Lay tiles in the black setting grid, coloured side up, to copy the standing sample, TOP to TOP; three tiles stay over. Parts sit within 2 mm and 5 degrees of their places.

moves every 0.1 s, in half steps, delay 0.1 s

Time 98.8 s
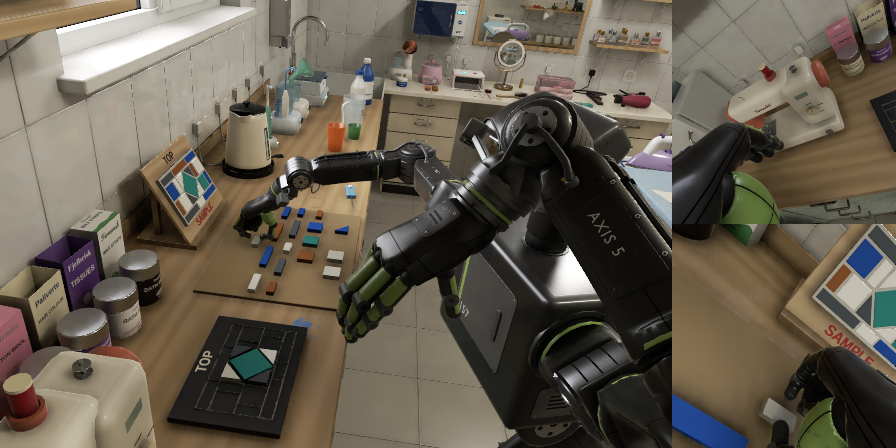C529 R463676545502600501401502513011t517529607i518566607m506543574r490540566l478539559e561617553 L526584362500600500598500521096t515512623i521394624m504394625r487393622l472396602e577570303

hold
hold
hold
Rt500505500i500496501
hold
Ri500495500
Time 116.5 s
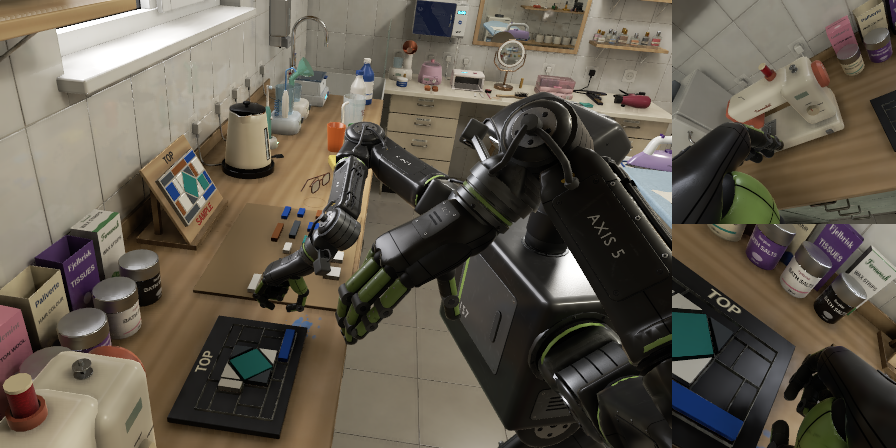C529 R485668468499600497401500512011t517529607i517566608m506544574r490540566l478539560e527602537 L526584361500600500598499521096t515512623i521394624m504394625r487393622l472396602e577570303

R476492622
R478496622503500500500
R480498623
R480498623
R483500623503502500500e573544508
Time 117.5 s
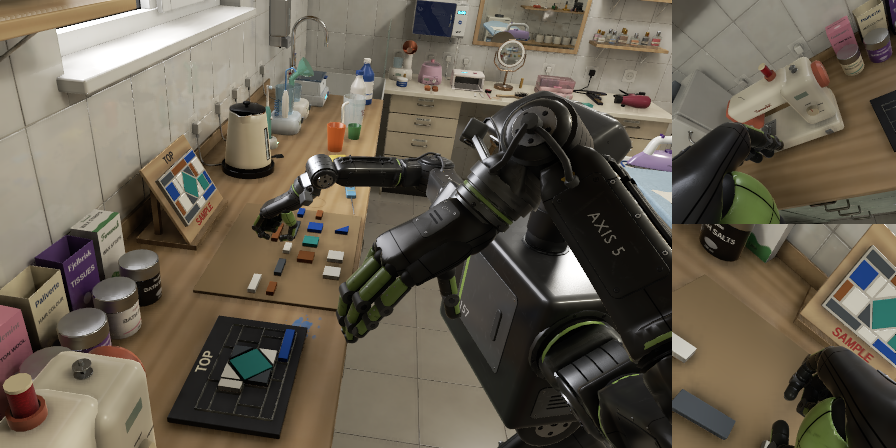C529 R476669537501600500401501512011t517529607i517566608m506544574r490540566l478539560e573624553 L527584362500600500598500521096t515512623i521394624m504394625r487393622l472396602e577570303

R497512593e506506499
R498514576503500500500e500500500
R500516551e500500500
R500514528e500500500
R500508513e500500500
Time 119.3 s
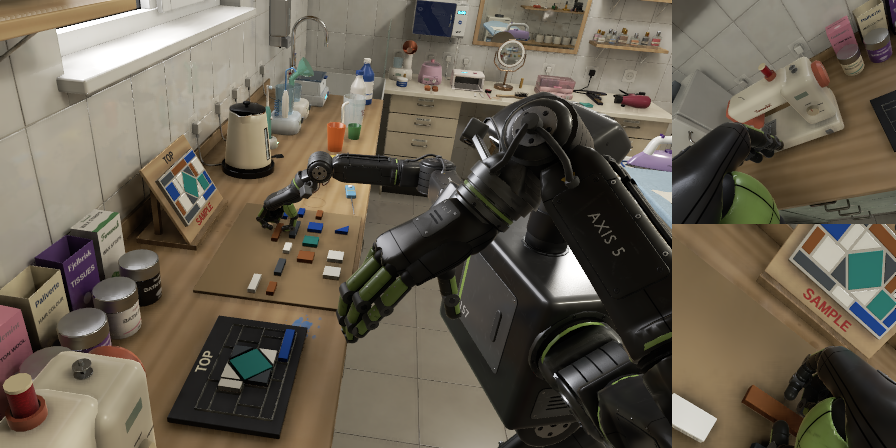C529 R476677560502600501401502512011t517529607i517566608m506544574r490540566l478539560e575626553 L527584362500600500598500521096t515512623i521394624m504394625r487393622l472396602e577570303

hold
Rt501505500i501495500
hold
Rt500504500i500495500
Ri501495500
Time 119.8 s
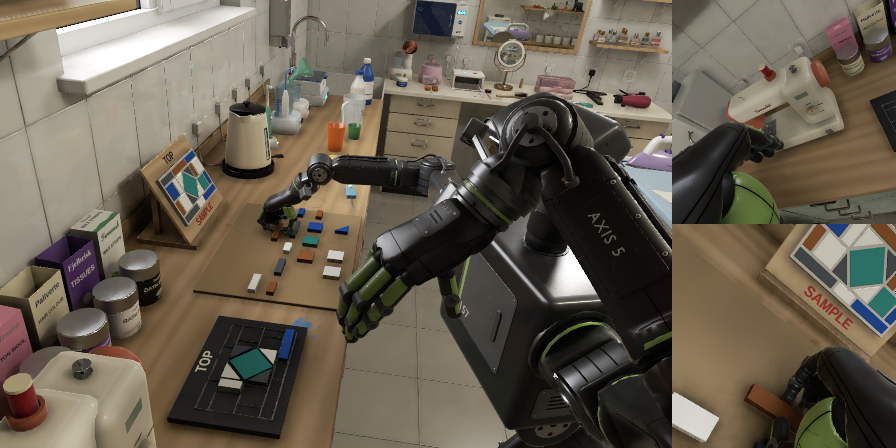C529 R476678560502600501401502513006t518532607i518562608m506544574r490540566l478539560e575625553 L527584362500600500598500521096t515512623i521394624m504394625r487393622l472396602e577570303

Rt500499499i500498499
Rt501501498i501496498m500500498r500500498l501500498
Rt500502498m500500497r500500497
Rt500504498i500496498m500500497l501500497
Rt500504498i501495498m500500497r500500497
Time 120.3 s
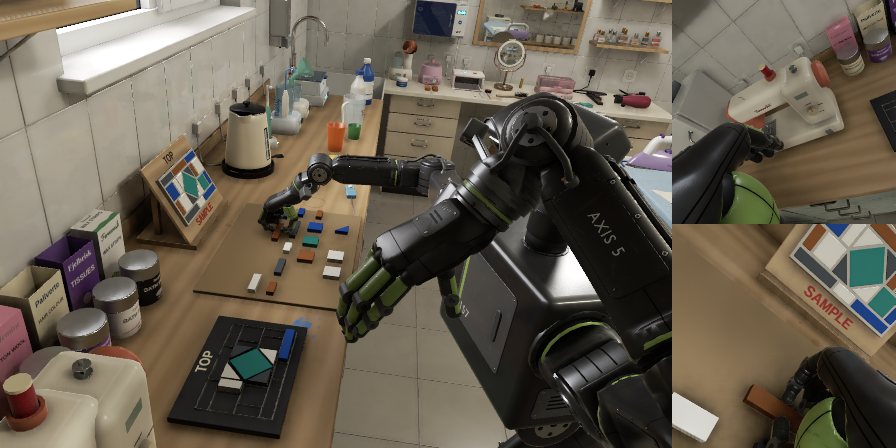C529 R476678560502600501401502513005t518532606i518560608m506544572r490540564l479539558e575625553 L527584362500600500598500521096t515512623i521394624m504394625r487393622l472396602e577570303

Rt500505498i501494497m500500497r500500497l500500498
Ri501493497m500500497l500500498
Rt500506497m500500497r500501498l500501498
hold
R500498497t501507497i502492496m500500497r500501498l500501498
R499488492
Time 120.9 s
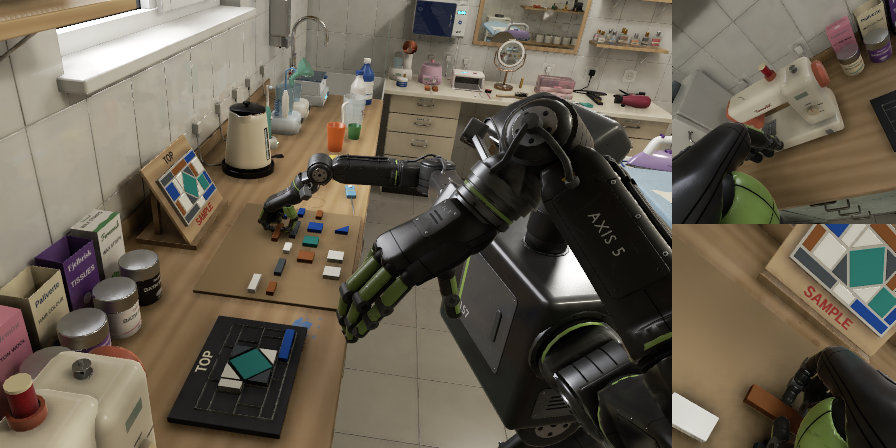C529 R476678560502600501401502513005t518532606i518560608m506544567r491541560l479540554e575625553 L527584362500600500598500521096t515512623i521394624m504394625r487393622l472396602e577570303

R500476482t501508496i502491495m500501498r499501497l500501498
R497468459
R495466437t500509495i501490495m500501498l500501498e490500500
R491468413r500501498e482494500
R489472393e473486501
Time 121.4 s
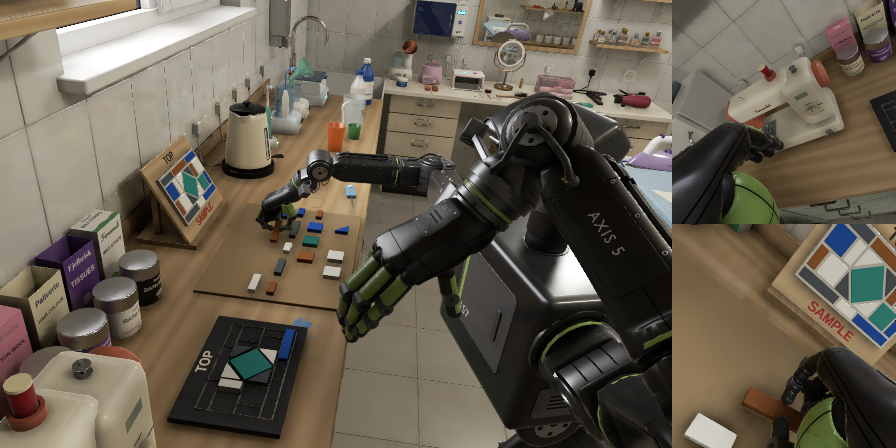C529 R475672551502600501401502513006t518532607i519560608m506545564r490542557l478541552e574625553 L527584362500600500598500521096t515512623i521394624m504394625r487393622l472396602e577570303

R489478383e463480501
R488480379498498499500e447472498
R490486376e438464496
R490490376498500499500e428460490
R489492375e416456483
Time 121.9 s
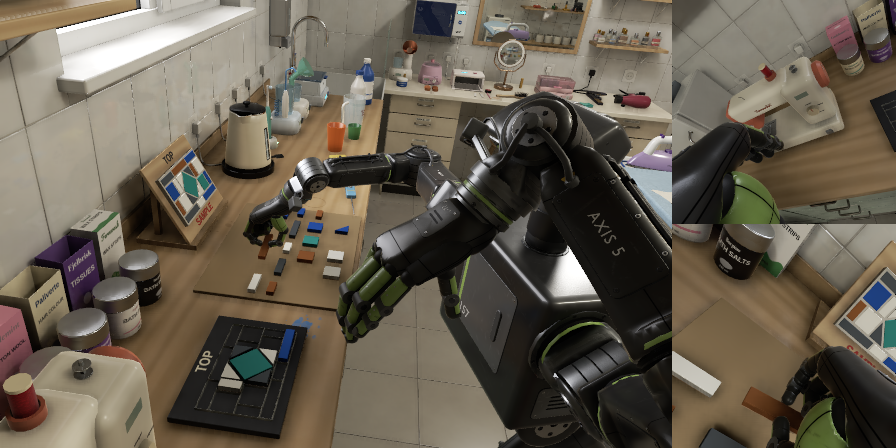C529 R471666520502600501401502513006t518532607i518560608m506545563r490542556l478542551e563619553 L526584362500600500598500521096t515512623i521394624m504394625r487393622l472396602e577570303

R489494375498500499500e408450474
R490496376e401444460
R490498379498500499500e398448448
R490498379
R489500377
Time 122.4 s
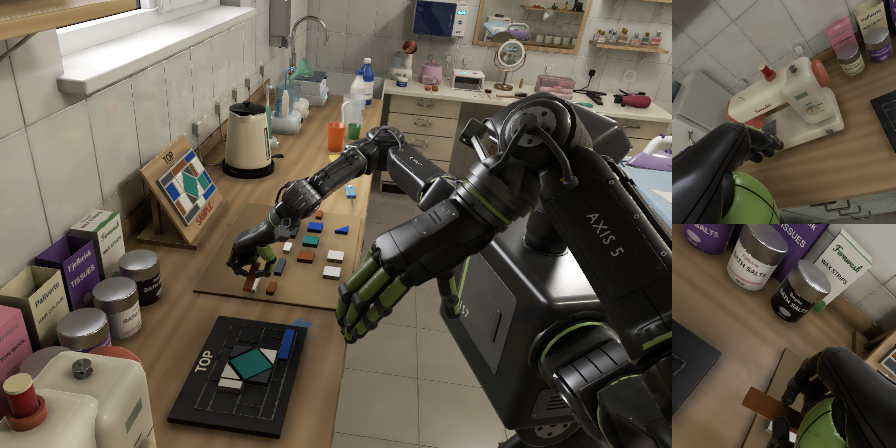C529 R467665486502600501401502513006t518532607i518560609m506545563r490542556l478542551e537605544 L526584362500600500598499521096t515512623i521394624m504394625r487393622l472396602e577570303

R489502377498500499500
R489504380e411472404
R491506384e421478400
R490508392e435488403
R492510408e450498416
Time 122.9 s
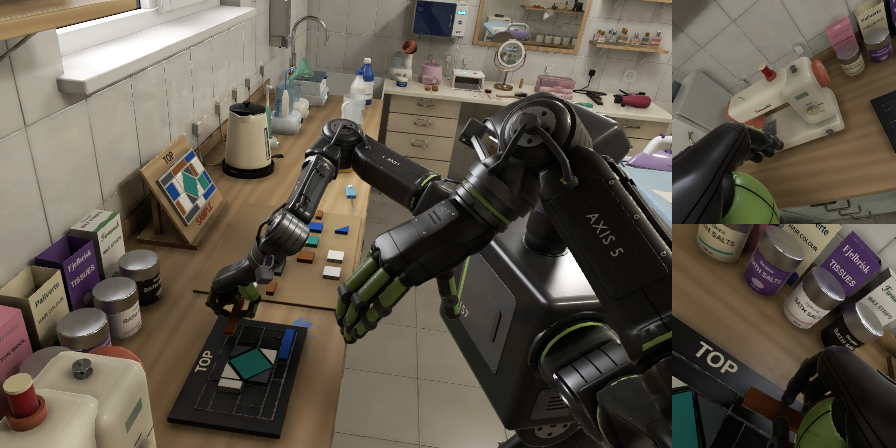C529 R463667453502600500401502513006t518532607i518560609m506545563r490542556l478542551e511596520 L526584361500600500598500521096t515512623i521394624m504394625r487393622l472396602e577570303

R495512427e463504428
R496514451
R498516470
R500510487
hold
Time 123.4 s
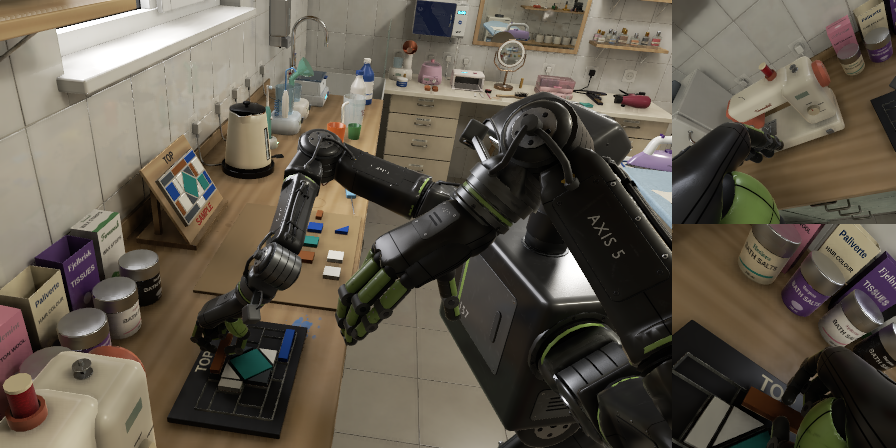C529 R461671434502600500401502513006t518532607i518560609m506545563r490542556l478542551e501597503 L526584361500600500598499521096t515512623i521394624m504394625r487393622l472396602e577570303

hold
hold
hold
hold
R502498504
R503498505
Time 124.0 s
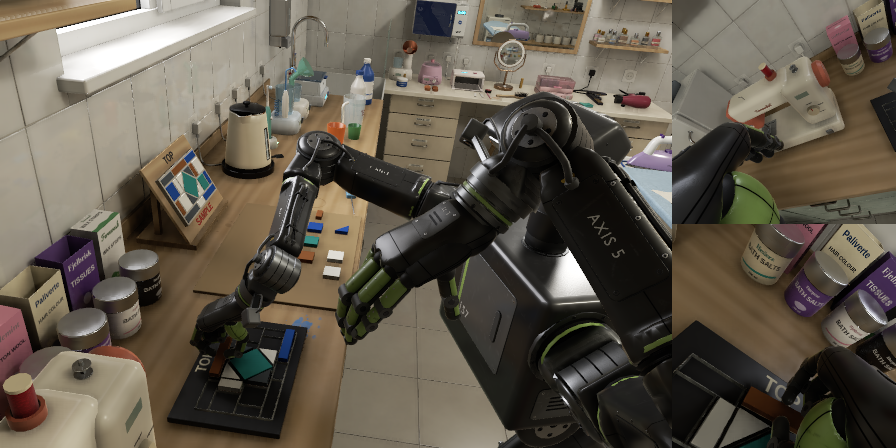C529 R461671434502600500401502513006t518532607i518560609m506545563r490542556l478542551e501598502 L526584361500600500598499521096t515512623i521394624m504394625r487393622l472396602e577570303

hold
hold
hold
R500504503492504501500
R499510504483508502500
R502512504
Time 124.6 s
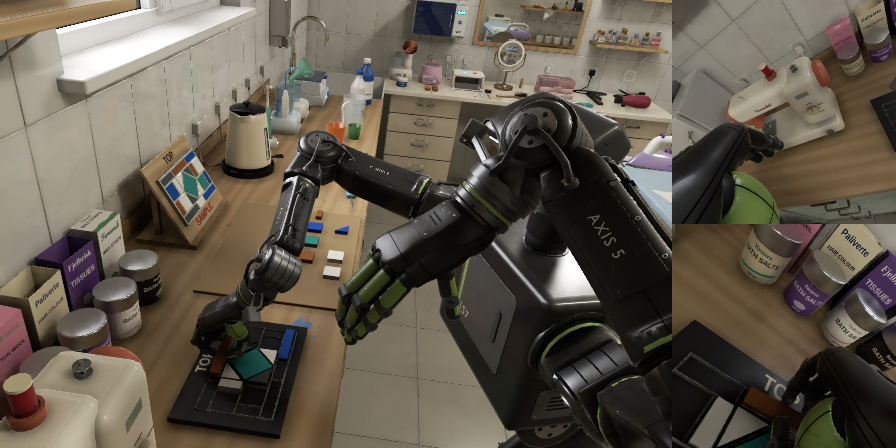C529 R461672434501600497401502514006t518532607i518560609m506545563r490542556l478542551e501598504 L526584361500600500598499521096t515512623i521394624m504394625r487393622l472396602e577570303

R503512503496502502500
hold
hold
Rt501509496i502490494r500501500
hold
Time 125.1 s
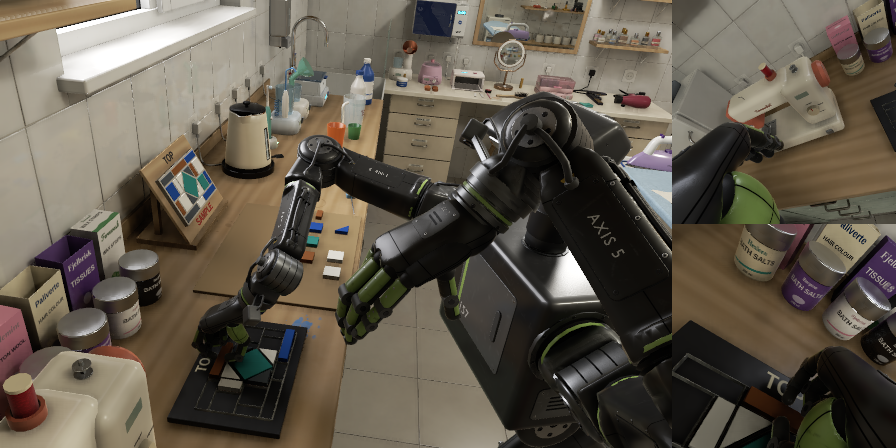C529 R461675434500600492401501517006t518532607i518560609m506545563r490542556l478542551e502601506 L526584361500600500598499521096t515512623i521394624m504394625r487393622l472396602e577570303

Rt501507497i502492496
Rt500502499i500497499r500499500
Rt500499500i500501500
Rt500496501i499504500
Rt500496500
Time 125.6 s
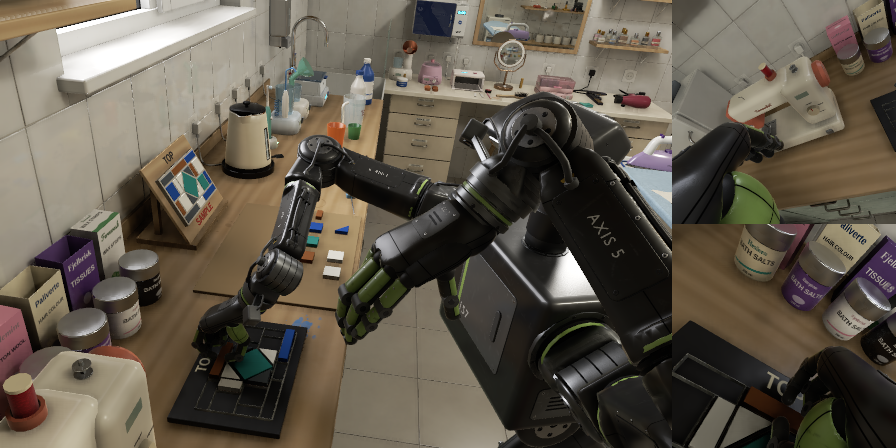C529 R461675434500600492401501517006t518532607i518560609m506545563r490542556l478542551e502601506 L526584361500600500598499521096t515512623i521394624m504394625r487393622l472396602e577570303

hold
hold
hold
R502488501t500499500i500501500
R501478506
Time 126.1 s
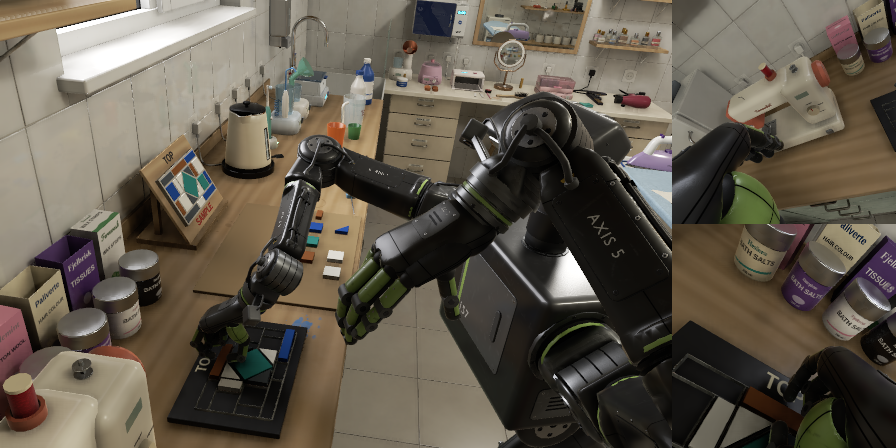C529 R461675434500600492401501517012t518528607i518564609m506545563r490542556l478542551e502601506 L526584361500600500598499521096t515512623i521394624m504394625r487393622l472396602e577570303

R504474529t500500499i500502500m500499504r500500503l500499503
R509474562500498500500i500501499m500500506r500499504e531486554
R512478590t500501500m500500506r500498507l501498506e550488582
R513484608m500500506
R515490618503500500500m500499505r500500504l500500503
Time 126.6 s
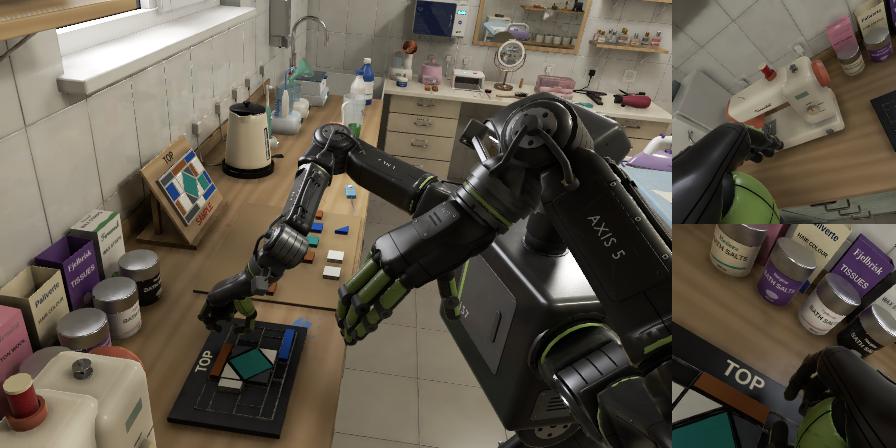C529 R463669449500600492401501516012t518528606i518565608m506545569r490540562l479540556e509598517 L526584361500600501598499521096t515512623i521394624m504394625r487393622l472396602e577570303

R514492622m500499504r500500502l500500502
R514492622503498500500r500500502l500500502
R515494621e602530578
R515496621e603532563
R514496622502500501500
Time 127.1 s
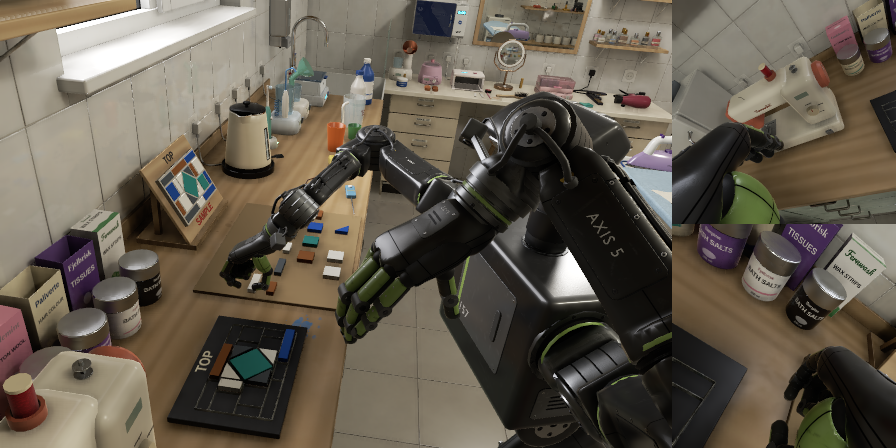C529 R467667484501600494401502515011t518528607i518566608m506543574r490540566l479540559e534605542 L526584361500600500598499521096t515512623i521394624m504394625r487393622l472396602e577570303

R514496622504498501500
R512496621
R511498623504500501500
R513500624
R514500622503498500500
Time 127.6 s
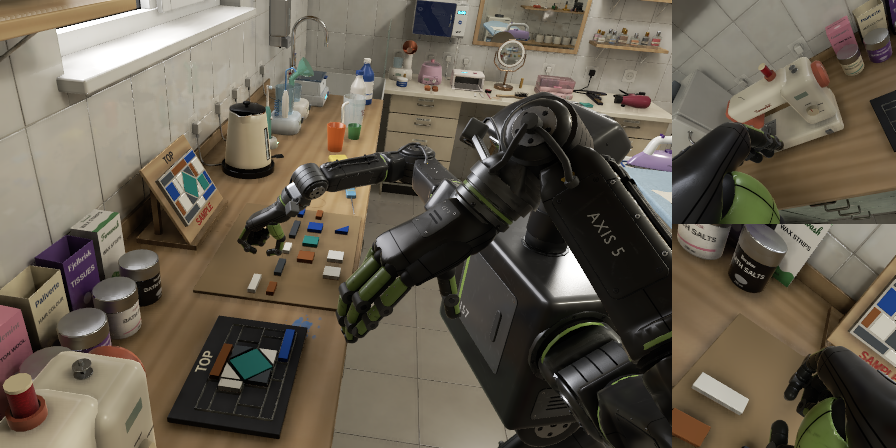C529 R471667518501600496401502514011t518528607i518566608m506543574r490540566l479540559e560618552 L526584362500600500598499521096t515512623i521394624m504394625r487393622l472396602e577570303

R514500622504498501500e551530500
R513502624e540526499
R511504623504500501500e527516499
R512504621e517512498
R512504621504500501500e506504499
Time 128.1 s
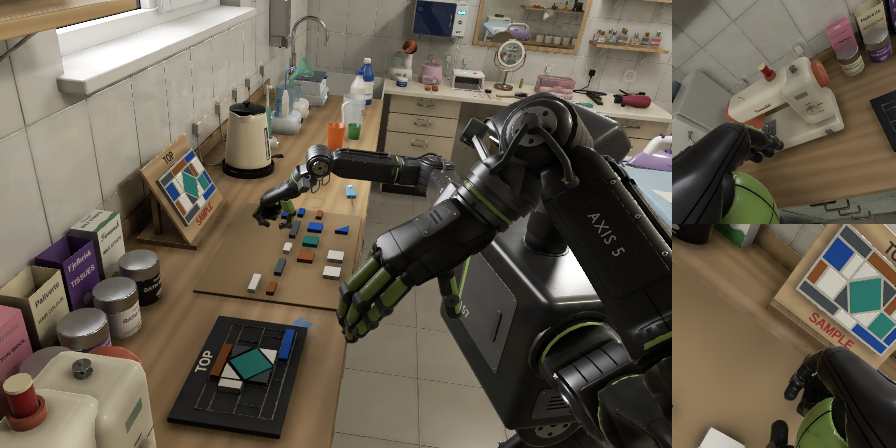C529 R475669552502600498401502513011t518528607i518566608m506543574r490540566l479540559e574625553 L527584362500600500598500521096t515512623i521394624m504394625r487393622l472396602e577570303

R513508617506498499500e497498500
R513510608e487500500
R510510593
R508512576503500500500
R507516552
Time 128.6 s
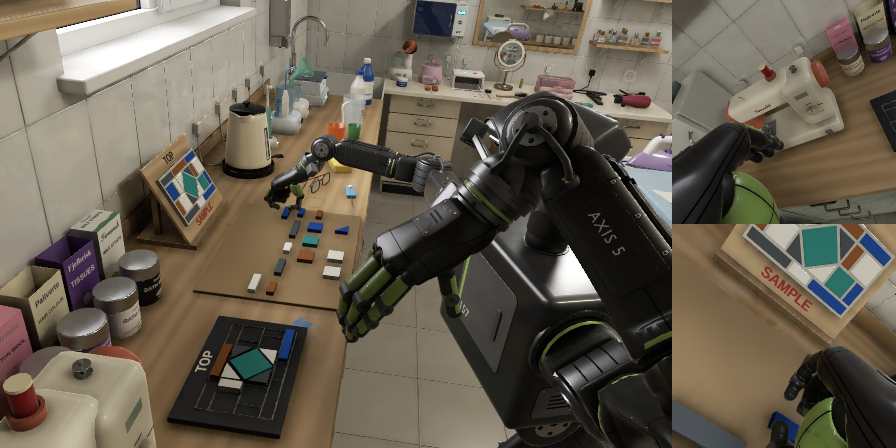C529 R479672582502600499401502512011t518528607i518566608m506543574r490540566l479540559e572625553 L527584362500600500598500521096t515512623i521394624m504394625r487393622l472396602e577570303

R503514531
R501506514
hold
R500498497
hold
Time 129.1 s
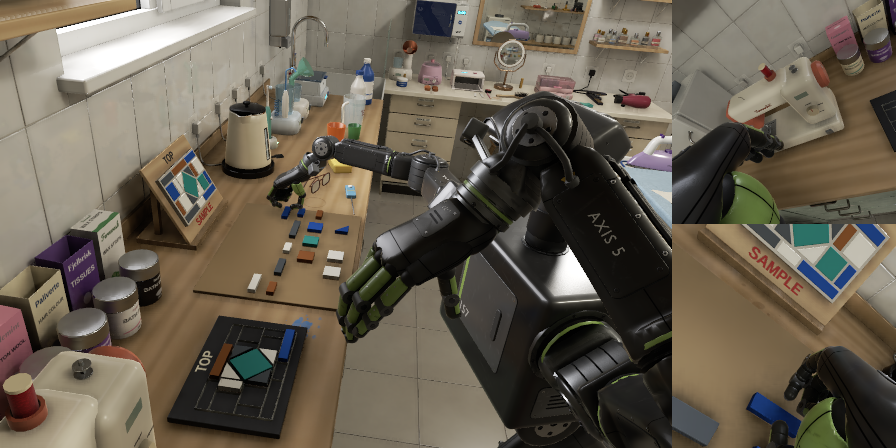C529 R480674588502600500401502512011t518528607i518566608m506543574r490540566l479540559e569624553 L527584362500600500598500521096t515512623i521394624m504394625r487393622l472396602e577570303

R501500498
R501510498
R501520498502502501500
R500514497
hold
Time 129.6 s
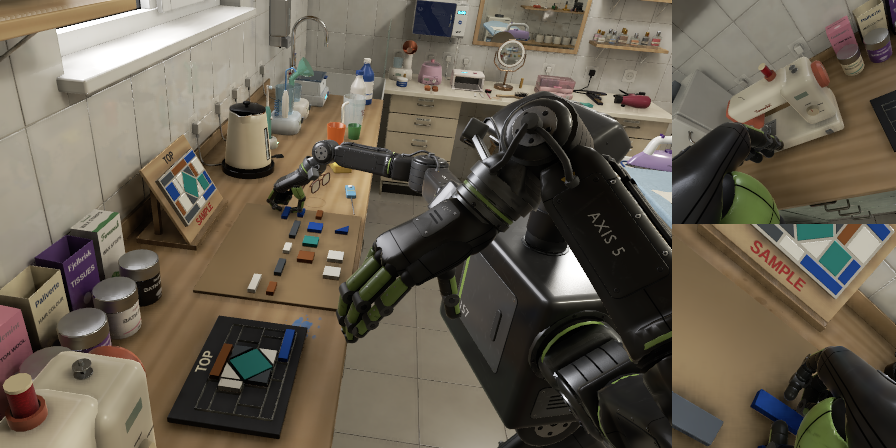C529 R480678588502600500401502513011t518528607i518566608m506543574r490540566l479540559e570624553 L527584362500600500598500521096t515512623i521394624m504394625r487393622l472396602e577570303

hold
hold
Rt500503500i500497500
Rt500505500i500495500
hold
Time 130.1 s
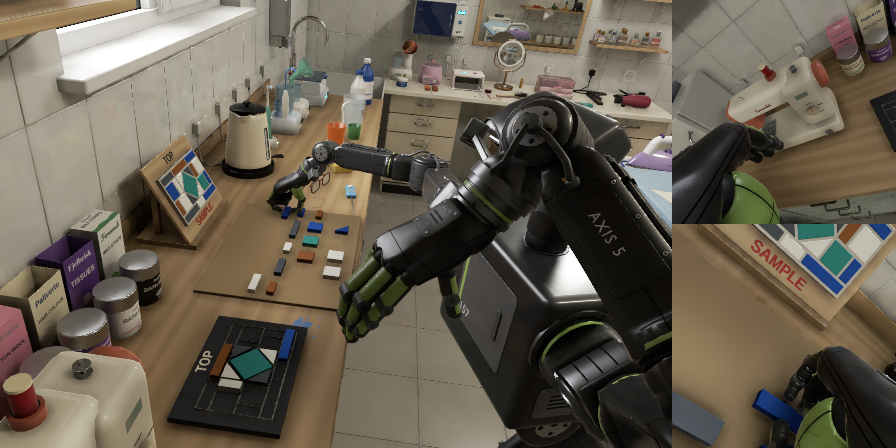C529 R480678588502600500401502513009t517530607i518564608m506543574r490540566l479540559e570624553 L527584362500600500598500521096t515512623i521394624m504394625r487393622l472396602e577570303

Ri501495500
Rt500500499i501495500
Ri500498499
Rt500502498i500497498m500500498r500500498l500500499
Rm500500497r500500497l500500498
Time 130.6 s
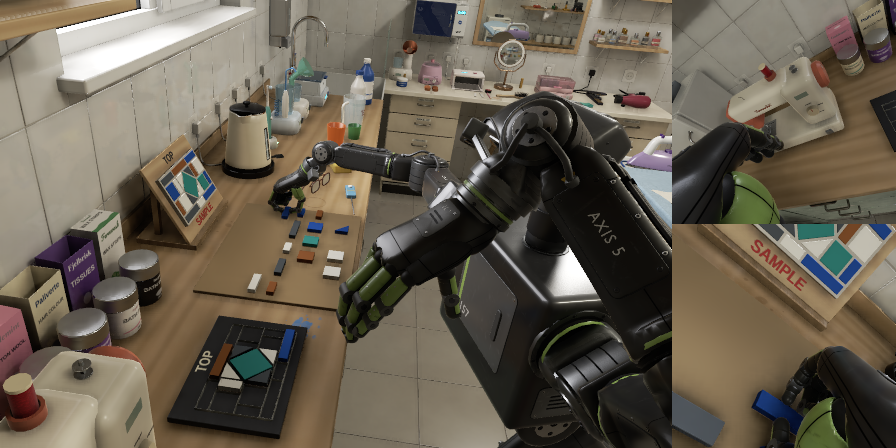C529 R480678588502600500401502513006t517531606i518560608m506543574r490540566l479540559e570624553 L527584362500600500598500521096t515512623i521394624m504394625r487393622l472396602e577570303

R501498498t501505498i501495498m500500497l500500497
Rm500500497r500500497
Ri501493497m500500497l501501498
Rt500506498m500500497r500501498l501501498
hold
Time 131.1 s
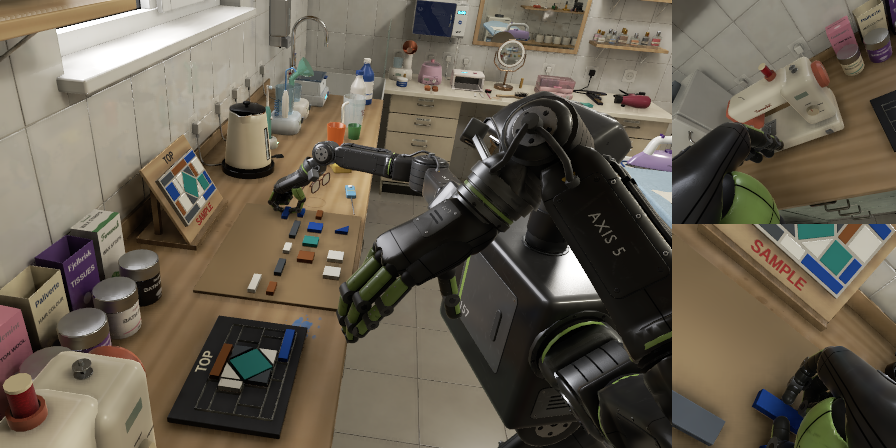C529 R480678588502600501401502513005t518532606i518560608m507543569r490540561l479540555e570624553 L527584362500600500598500521096t515512623i521394624m504394625r487393622l472396602e577570303

Rt501507497i502492496m500500497r500501498l500500498
R499490494
R500480487t501508496i502490495m500500497r499501497l500500498
R497470469
R496466448
R492466427t500509495m500501499r500501498l500501499e516506500
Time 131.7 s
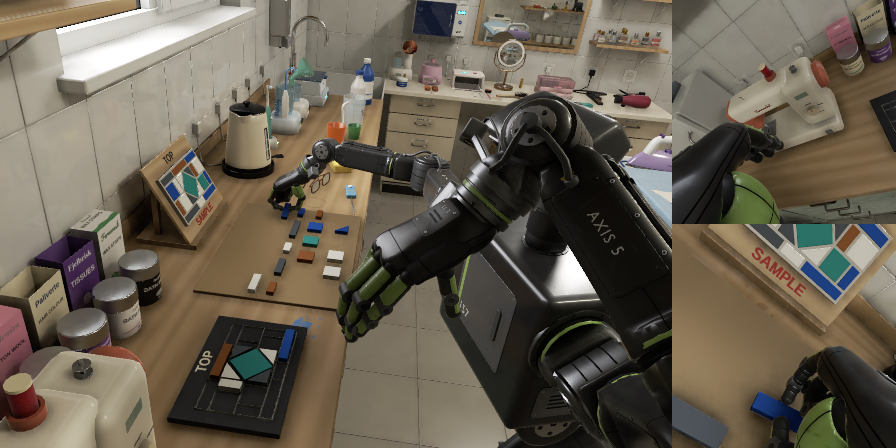C529 R479674585502600501401502513005t518532607i519560608m507544564r490542558l479541552e571624553 L526584362500600500598500521096t515512623i521394624m504394625r487393622l472396602e577570303

R492472408e514512499
R490476399
R489480393
R490486389
R490488389
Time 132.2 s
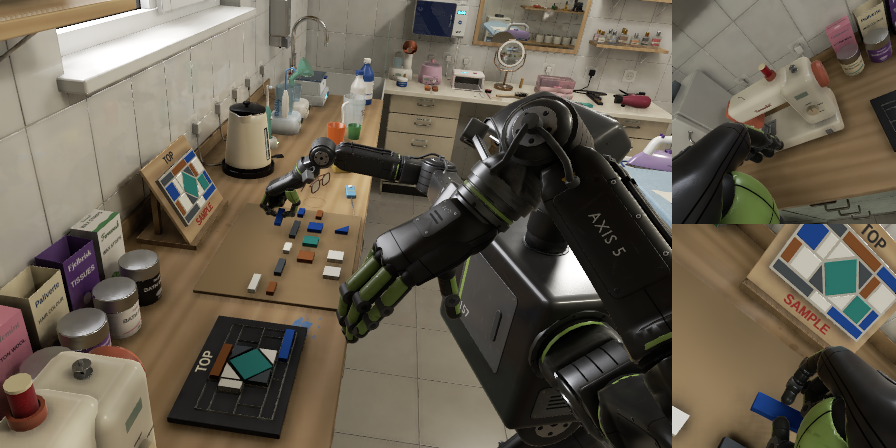C529 R477668561502600501401501513005t518532607i519560608m507544563r490543556l478542551e575625553 L527584362500600500598500521096t515512623i521394624m504394625r487393622l472396602e577570303

R489490390497498500500e479492501
R489492390e472494500
R489492390
R490494389
R492496390
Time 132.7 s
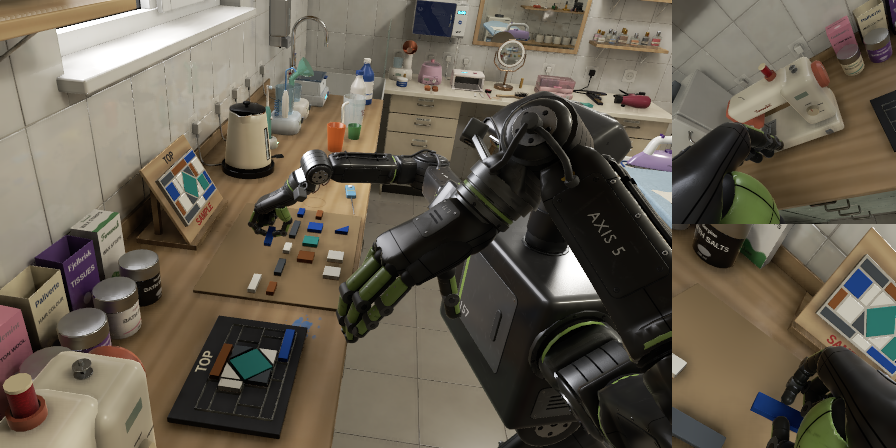C529 R473665531501600501401501513005t518532607i519560608m507544563r490543556l478542551e569622553 L527584362500600500598500521096t515512623i521394624m504394625r487393622l472396602e577570303

R492498390
R490498389
R489500390498500499500
R490502392
R493502391e411458461
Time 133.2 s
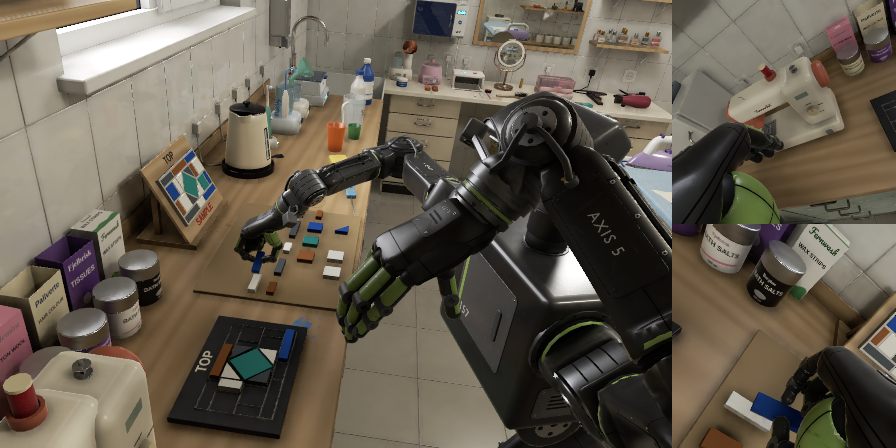C529 R469665501501600501401500513005t518532607i519560608m507544563r490543556l478542551e550612550 L526584362500600500598500521096t515512623i521394624m504394625r487393622l472396602e577570303

R490502392e407456450
R489504393e407460440
R492510396e412470434
R493510401e420478430
R493510417e433488433
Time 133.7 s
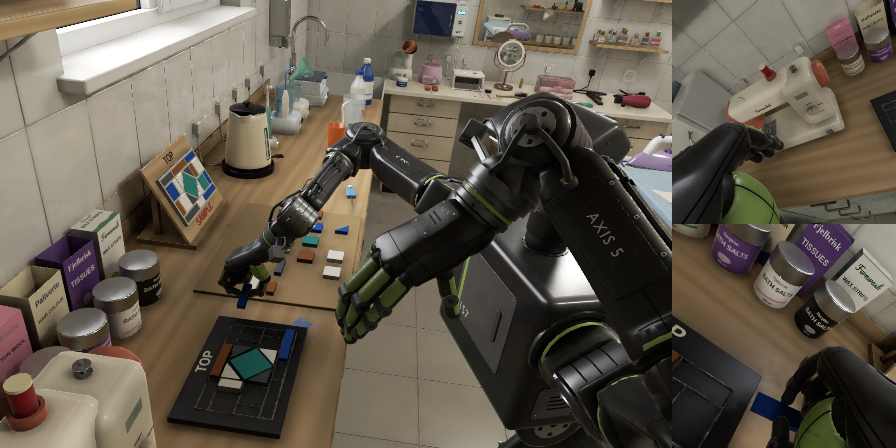C529 R465667471500600501401500513005t518532607i519560608m507544563r490543556l478542551e524601535 L526584361500600500598499521096t515512623i521394624m504394625r487393622l472396602e577570303

R494512431e447494439
R498512452
R500514472
R500508487
R501502496
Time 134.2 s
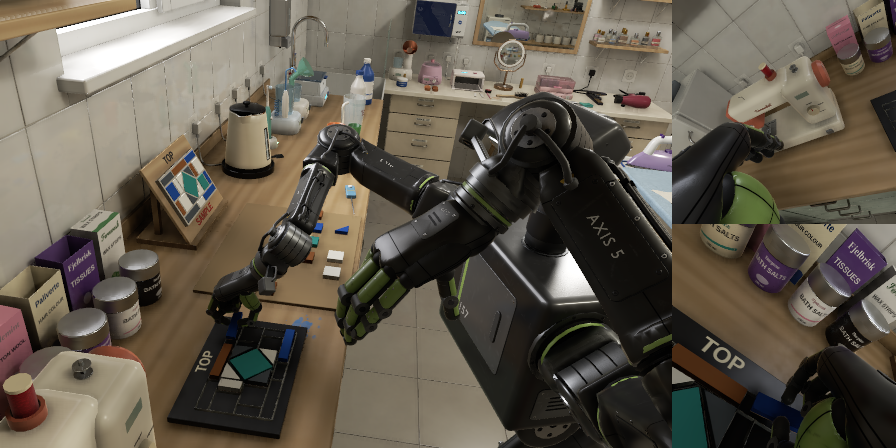C529 R463671454500600501401499513005t518532607i519560608m507544563r490543556l478542551e511600521 L526584361500600500598499521096t515512623i521394624m504394625r487393622l472396602e577570303

hold
Rt501509496m500501499l500500499
R502498501499502502500
R502502504493508502500
R502508504486514501500
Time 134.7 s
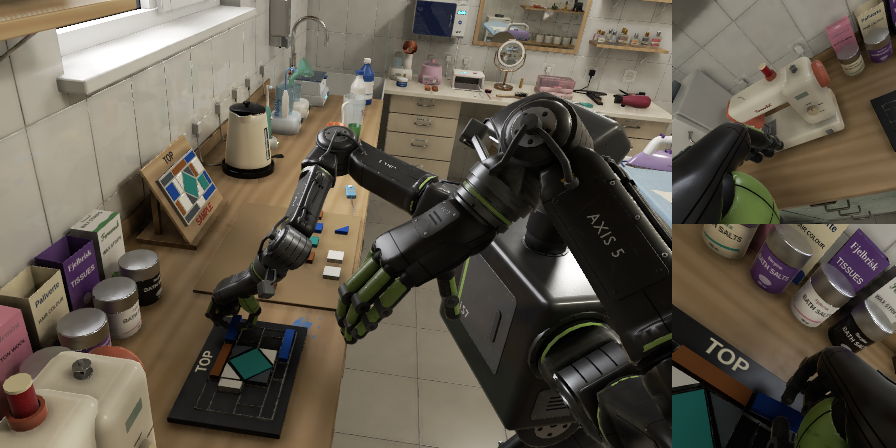C529 R463672454499600500401499514006t518532607i519560608m507545563r490543556l478542551e511600521 L526584361500600500598499521096t515512623i521394624m504394625r487393622l472396602e577570303

R502514504489510501500
R502514501494504501500
R503508500
hold
hold
